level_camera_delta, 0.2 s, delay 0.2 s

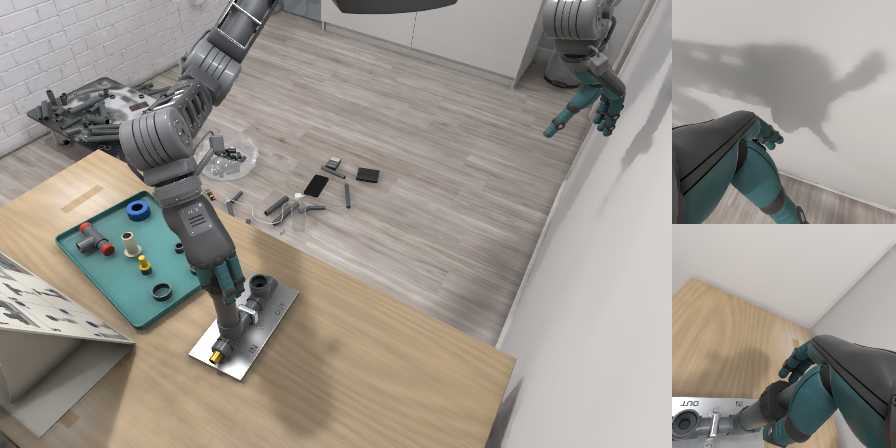R -151 573 443, -2 100 0, 59 1 -81, 60, tips 15 9 124, 23 84 125, 6 84 125, -10 40 65. L 449 450 695, -6 100 1, -97 -6 -23, 96, tips 15 12 123, 21 -106 124, 4 -106 125, -13 -107 122. Base. Camera 766, 3 71 70, 100 -5 0

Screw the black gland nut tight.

R501499500500416499497t500504500i500497500m501497500r500500501 L500500500 B500500500
